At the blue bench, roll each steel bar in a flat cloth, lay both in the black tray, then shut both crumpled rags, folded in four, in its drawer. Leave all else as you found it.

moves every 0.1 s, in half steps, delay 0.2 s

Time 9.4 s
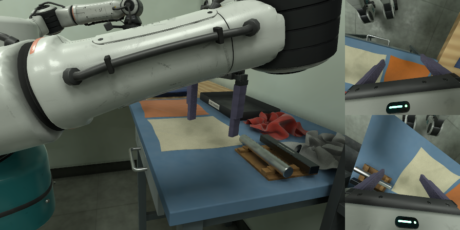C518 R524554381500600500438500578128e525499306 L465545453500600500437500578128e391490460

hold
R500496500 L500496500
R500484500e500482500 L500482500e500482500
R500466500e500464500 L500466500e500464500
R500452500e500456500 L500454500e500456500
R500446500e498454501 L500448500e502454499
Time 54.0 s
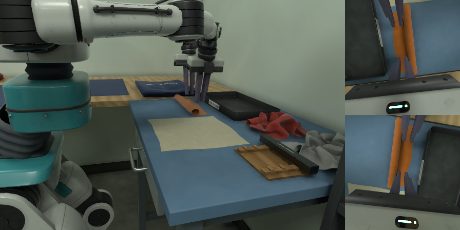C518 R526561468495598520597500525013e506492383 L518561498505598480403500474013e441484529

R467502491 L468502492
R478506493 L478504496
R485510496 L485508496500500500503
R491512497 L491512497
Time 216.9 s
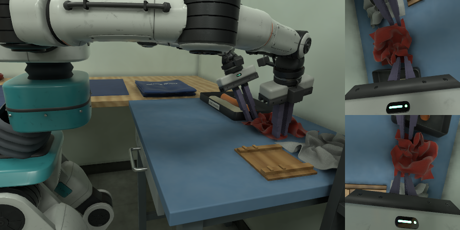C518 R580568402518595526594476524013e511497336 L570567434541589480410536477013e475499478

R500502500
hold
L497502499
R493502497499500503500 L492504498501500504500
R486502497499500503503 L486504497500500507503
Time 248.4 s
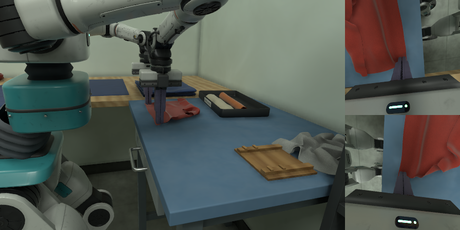C518 R489570428498600505597500525000e510480356 L475570486502600495403501475002e419490541

hold
hold
L501504502
hold
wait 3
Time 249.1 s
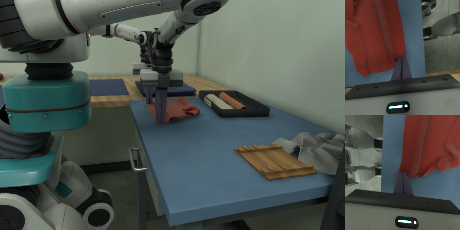C518 R490570428498600505597500525000e510480356 L475570486502600495403501475002e420490541

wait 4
R500498500506500501512 L497500499
R497492499511500502529 L494496499
R493486500514500503500 L492490498
R492484503515500504540 L492486498
R494484502515500504500 L492488498
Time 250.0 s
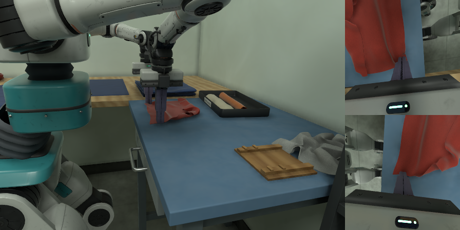C518 R489568428497599512597500525021e511481351 L474569486502600495403500475002e419490541

R496488501512500504500 L494492499
L497494499
hold
hold
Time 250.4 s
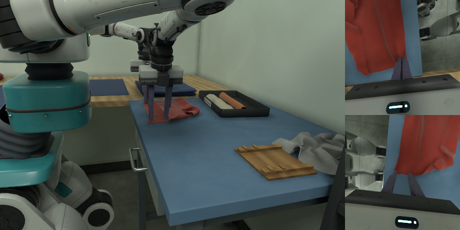C518 R488566428495598520597500525040e510481345 L473567486502600495403501475002e418489541

hold
R497502507500500500497
R493504514500500500495
R492508517
R493508514
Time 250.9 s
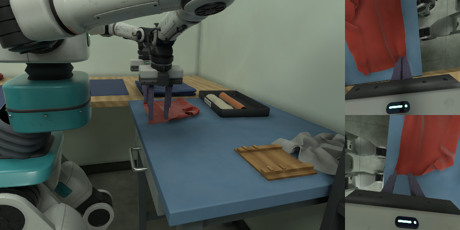C518 R488566430495598520597500525037e511482346 L473567486502600495403500475002e418489541

R498510508
R501512504501500502500
R500514500
R500512500
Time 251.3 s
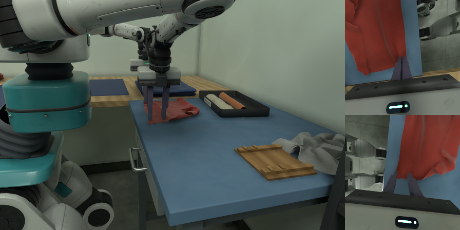C518 R487568432495598520597500525035e511483349 L473567486502600495403500475002e418489541

hold
hold
R500506500498500501495 L500502500
hold
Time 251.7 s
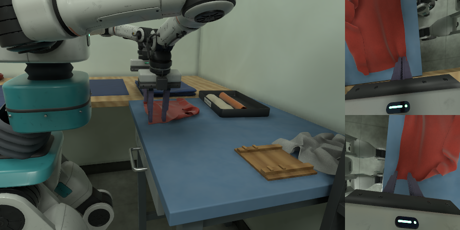C518 R487569432494598520597501525035e511484349 L473567486502600495403500475002e418489541

R500504500500500500500
hold
hold
hold
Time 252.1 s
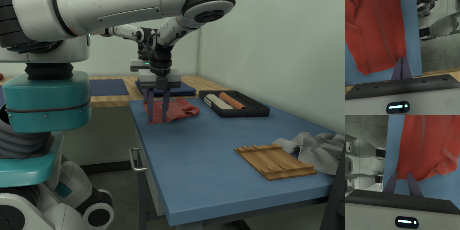C518 R487569432494598520597500525030e511484349 L473567486502600495403500475002e418489541

R500504500500500500497
R500504500500500500497
hold
R500504500498500501495
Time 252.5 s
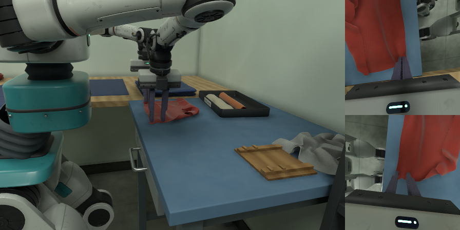C518 R487569432495598520597500525027e511484349 L473567486502600495403500475002e418489541

R502504499
hold
hold
R502504499500500500497
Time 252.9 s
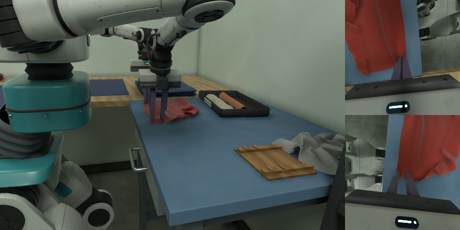C518 R487569433494598520597501525022e511484350 L473567486502600495403500475002e418489541

L500500500
R502504499500500500496
hold
R502504499500500500495
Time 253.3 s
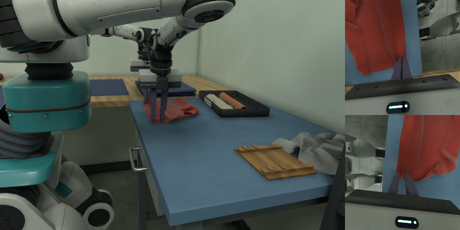C518 R487569433494598520597500525015e511484349 L473567486502600495403500475002e418489541

hold
R502506499498500501497
hold
R502504499500500500503
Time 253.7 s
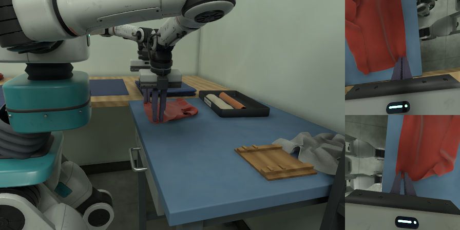C518 R488569433494598520597501525006e511484349 L473567486502600495403500475002e418489541

hold
R502506499500500500497
R502506499
R502504499498500501497
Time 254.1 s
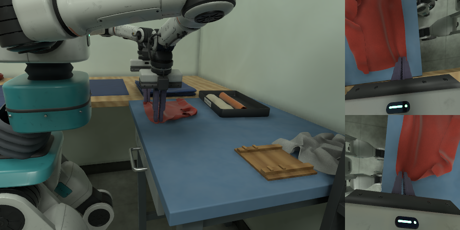C518 R488569433494598520597500526008e511484349 L473567486502600495403500475002e418489541

hold
hold
R502506499499500498505
R502506499499500498495
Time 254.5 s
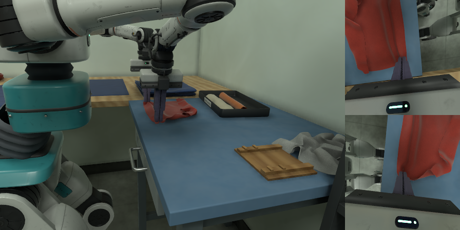C518 R488569433494598520597501526003e511484349 L473567486502600495403500475002e418489541

hold
hold
hold
hold
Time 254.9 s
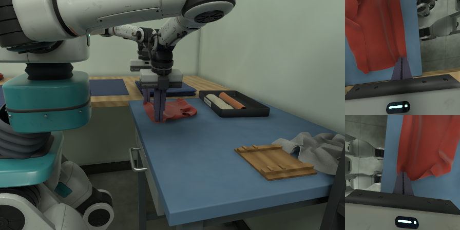C518 R488569433494598520597500526002e511484349 L473567486502600495403500475002e418489541

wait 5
R499492498499502503500 L500490500499500503500
R497476499 L500480500
R497460499499500503500 L501470497498500504500
R493452500498498504500 L501466497499500506500
R493450500498500504500 L502462499499500506500
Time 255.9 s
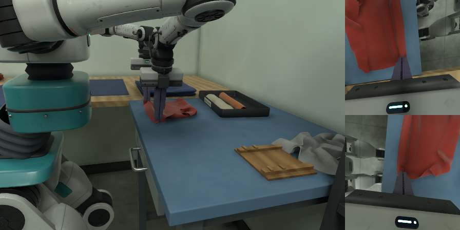C518 R488566433493598520597502525002e511482348 L473564486500600494403499475002e418488541

R493448500499500506500 L500460500499500506500
R489446498498500508500e493472493 L497454499497500507500
R488442496498500508500e492472496 L494448499498500508500
R486438497498500508500 L489440498498500508500
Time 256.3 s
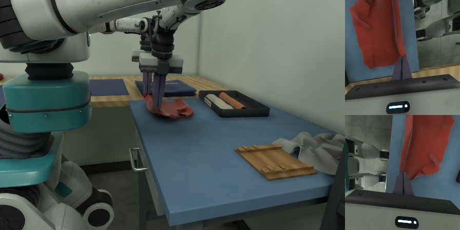C518 R486555433490598519597506525002e510477347 L473555486496600493403495475002e419485540

R485436496497500509500 L483436497498500511500
R482434495495500511500 L481432496498502511500e504472492
R479434495496500512500 L479432495498500511500e503468491
R478438493496500512500 L477436494498500511500e502472492
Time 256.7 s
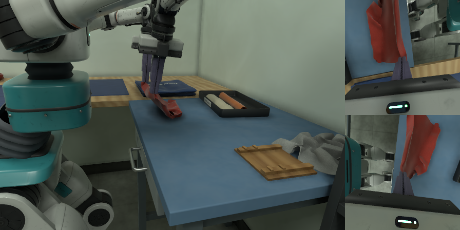C518 R483541432483597517596512525002e508472346 L470542485489599491404487475002e420480539

R478440493496500512500 L475440495496500512500
R474444493498498511500 L472444495496500512500
R468446492498498511500 L468448492498500511500
R463446491496500512500 L463446489499500513500
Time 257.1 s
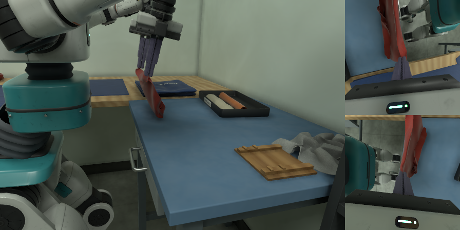C518 R478527430475596515595521524002e507468346 L465528484481598489405479476002e420475538

R459448489496500512500 L459446489497500514500
R458450487496500512500 L457448490496500512500
R456452489496500512500 L457452490498500511500
R460456491497500509500e489480502 L460458491498500511500e492480496
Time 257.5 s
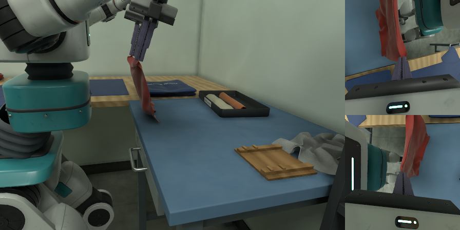C518 R470516428467594513593529524002e505465346 L457516482473595487407471476002e419471537

R466464492497500509500e491482501 L466466492498500511500
R474474493498500508500 L474474493
R483486497 L485486496498500504500
R492504498499500503500 L493502497
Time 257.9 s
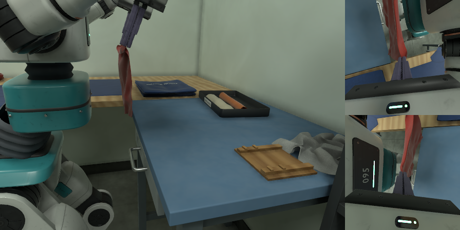C518 R462507426461591511590536523002e503461347 L448507480467593486410464477002e417468536

R497520499 L497520499
R502534499 L500534500
R502542499 L500542500
R500540500 L500540500
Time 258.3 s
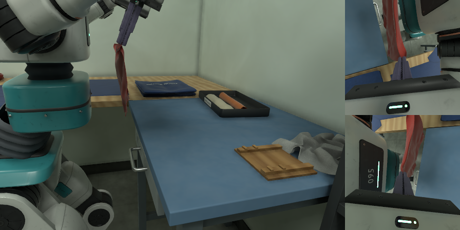C518 R460509426459591511590538523002e504463346 L447509479466593485410463477002e416470537

R500532500 L500532500
R500518500 L500518500
hold
hold
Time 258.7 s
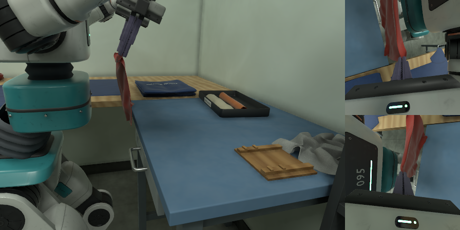C518 R460517426459591511590538523002e506466346 L447517479465593485410463477002e416473538

hold
hold
hold
hold
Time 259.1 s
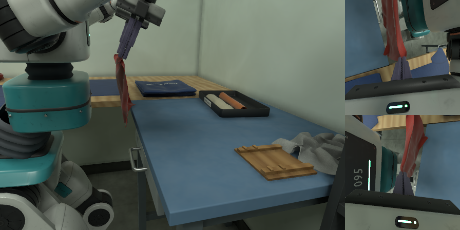C518 R460517426459591511590537523002e506466346 L447517479465593485410463477002e416473538

hold
hold
hold
hold
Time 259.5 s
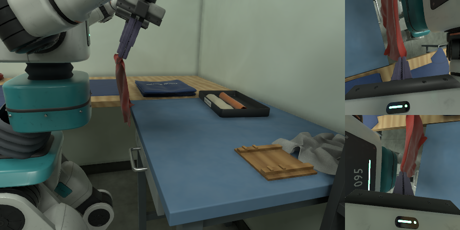C518 R460517426459591511590537523002e506466346 L447517479465593485410463477002e416473538

hold
hold
hold
hold
